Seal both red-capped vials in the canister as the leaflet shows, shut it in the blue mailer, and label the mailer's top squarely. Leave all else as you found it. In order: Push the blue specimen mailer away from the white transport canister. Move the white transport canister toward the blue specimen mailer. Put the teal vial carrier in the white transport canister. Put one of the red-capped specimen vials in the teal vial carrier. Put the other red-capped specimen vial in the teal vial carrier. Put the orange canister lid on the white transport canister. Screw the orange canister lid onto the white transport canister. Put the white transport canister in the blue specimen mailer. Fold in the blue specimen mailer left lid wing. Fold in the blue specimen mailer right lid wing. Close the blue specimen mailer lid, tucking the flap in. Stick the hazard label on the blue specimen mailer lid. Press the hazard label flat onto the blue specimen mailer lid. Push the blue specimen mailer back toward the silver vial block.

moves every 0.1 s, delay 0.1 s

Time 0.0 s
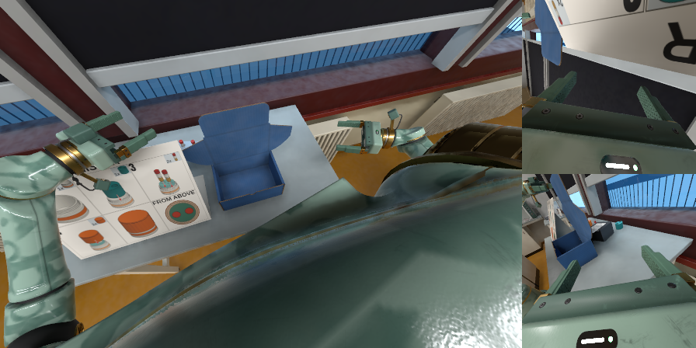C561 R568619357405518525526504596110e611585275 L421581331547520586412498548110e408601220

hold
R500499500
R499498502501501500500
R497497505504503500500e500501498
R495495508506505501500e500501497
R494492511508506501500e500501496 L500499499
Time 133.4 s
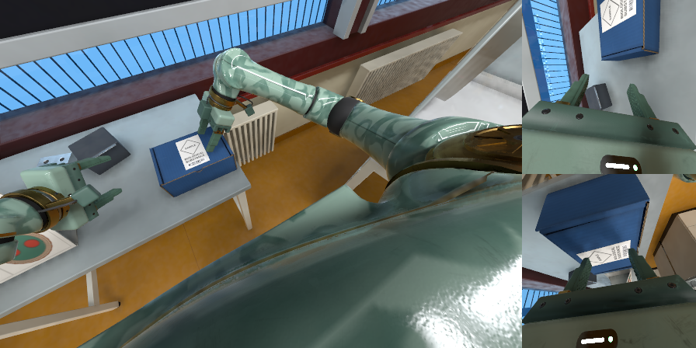C561 R460605338451583474547500412069e554576331 L412589299499564577501577436070e370529203

R536511524498500503500 L489491495
R530521520499500503500
R518533513
R506541504
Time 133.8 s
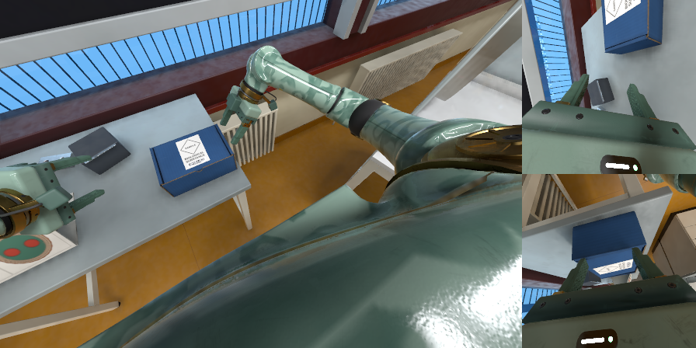C561 R475609348447580472547500412080e566577328 L406586297499564577501577436070e370528196

R497540498 L499500499
R494534496500500500500
R496520497
R499507499
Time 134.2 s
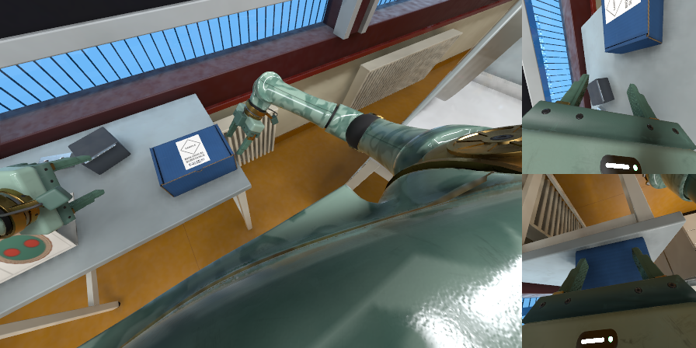C561 R476625348447580471547500412080e565583324 L406586297499564577501577436070e370528196

R501500500
hold
hold
hold
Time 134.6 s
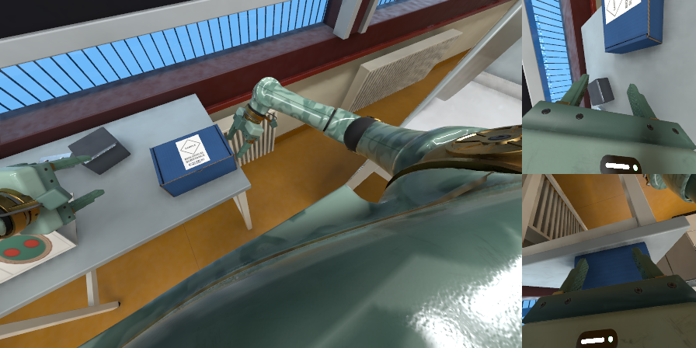C561 R476627348447580472547500412080e565584323 L406586297499564577501577436070e370528196

R494499497
R489499494
R486500493
R485500492
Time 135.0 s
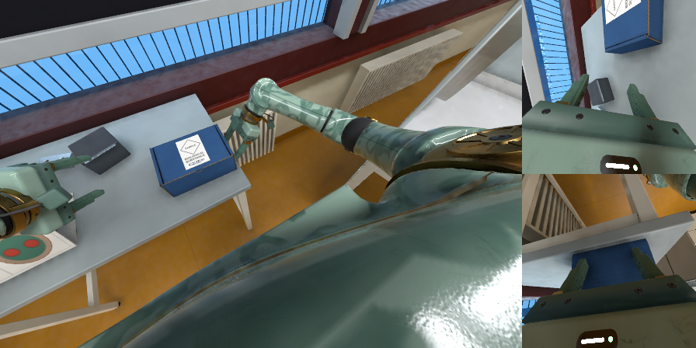C561 R473627347447580472547500412080e563584324 L406586297499564577501577436070e370528196

R482499491
R478499489
R472500486
R466499483500499500500
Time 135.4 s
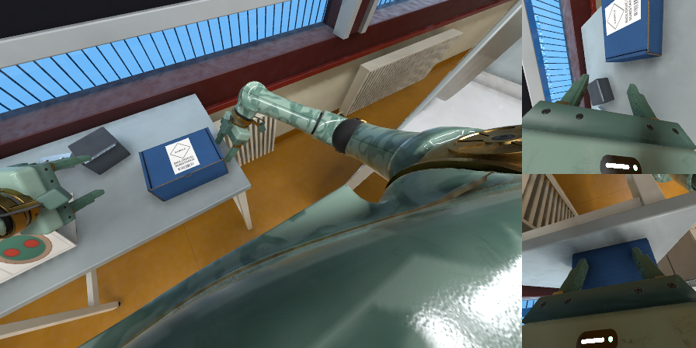C561 R464627343447580472547500412080e557585323 L406586297498564577501577436070e370528196

R462499481
R461499481e466504493
R460499480
R460499480500499500500
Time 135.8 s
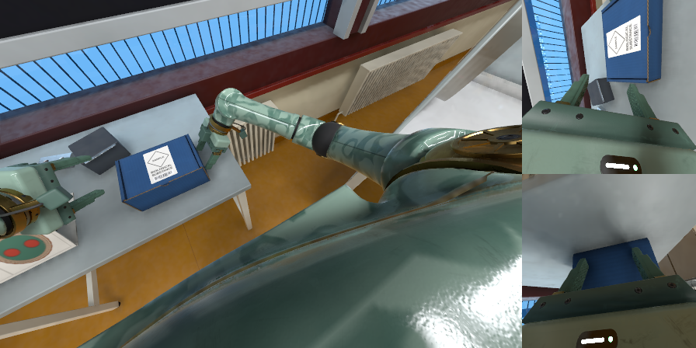C561 R448627335448580471548500412080e544587322 L406586297498564577501577436070e370528196

R461500481
R462499482
R466499483
R469499484
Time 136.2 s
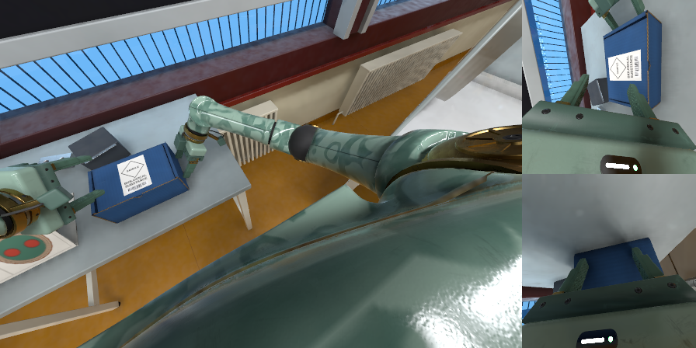C561 R431627327448580470549499413080e529586319 L406586297498564577501577436070e370528196

R474500486500499500500
R479499489
R484499492
R489499494
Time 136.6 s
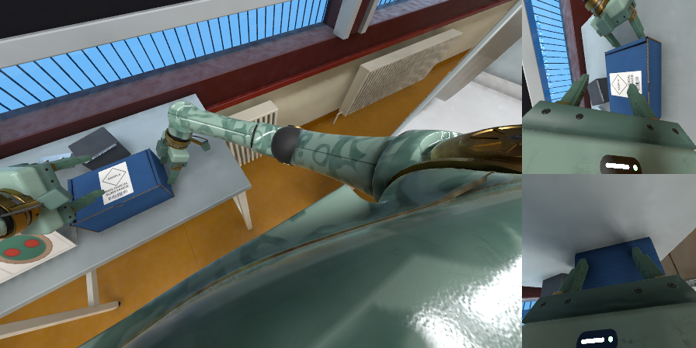C561 R421627322449580469550499413080e518583315 L406586297498564577501577436070e370528196

R494499497
hold
hold
hold
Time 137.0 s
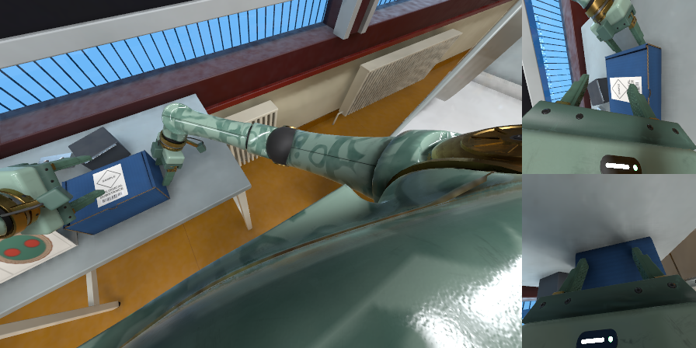C561 R418627321448580470550500413080e515582314 L406586297499564577501577436070e370528196

hold
hold
R501500500
hold
R501499500
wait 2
R514492506
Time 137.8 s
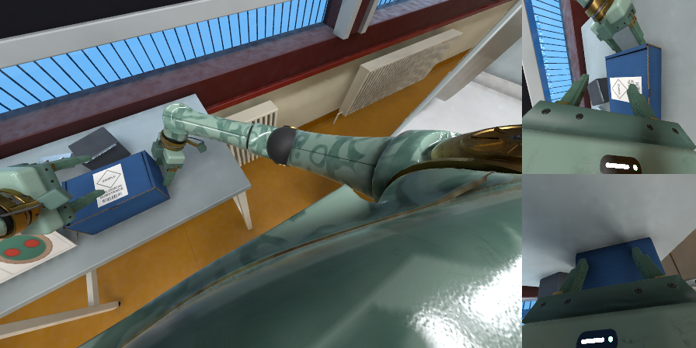C561 R419627321448580470550500413080e515582314 L406586297499564577501577436070e370528196

R528482512501501500506
R535473511501502499500
R534467505500503499504
R533465502500504498500
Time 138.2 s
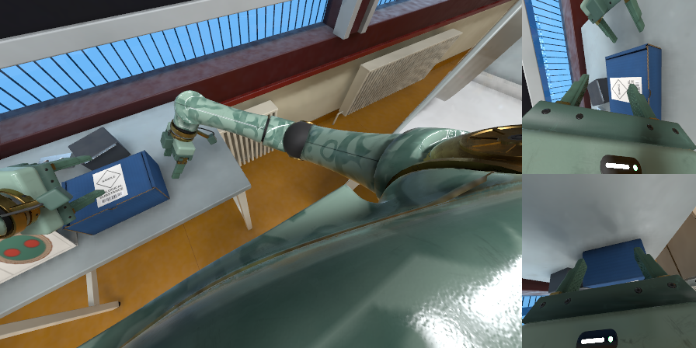C561 R430619325448581472548501412090e525583319 L406586297499564577501577436070e370528196

R534464500501504497505
R534463500501504497500
R532465500500504498500
R520478499
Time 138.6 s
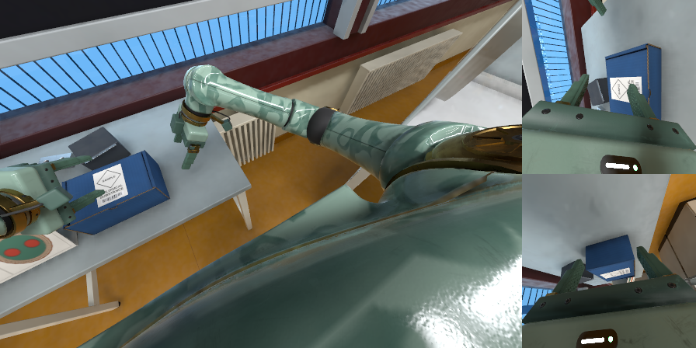C561 R444604325449583477542501409095e539580327 L406586297499564577501577436070e370528196

hold
hold
R500499500
R501499500
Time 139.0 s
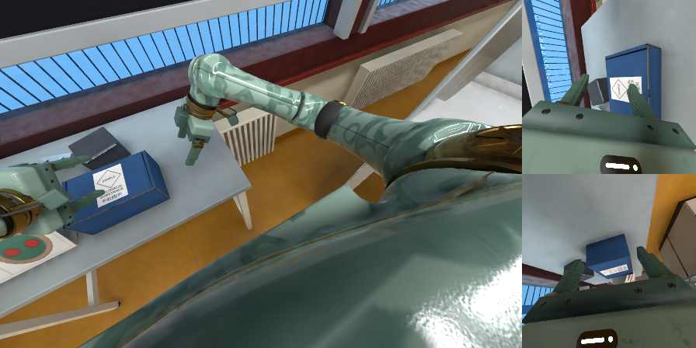C561 R447600325449583477541500409095e543577329 L406586297499564577501577436070e370528196

hold
hold
hold
hold
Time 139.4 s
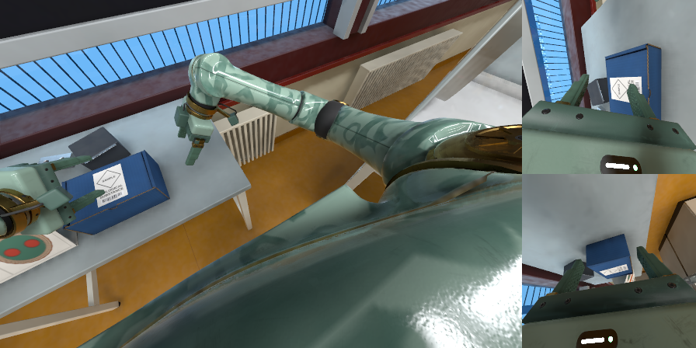C561 R447600325449583477541500409095e543577329 L406586297499564577501577436070e370528196

hold
hold
hold
hold
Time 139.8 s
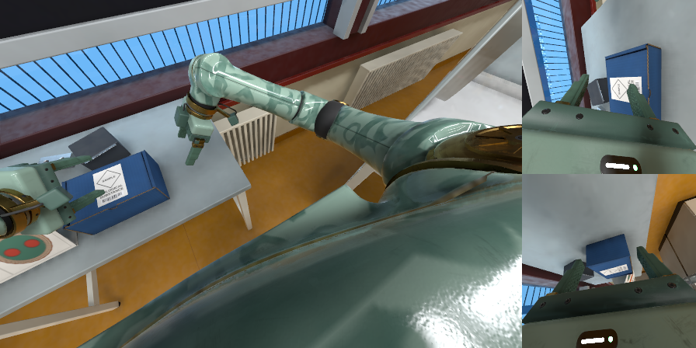C561 R447600325449583477541500409095e543577329 L406586297499564577501577436070e370528196

done
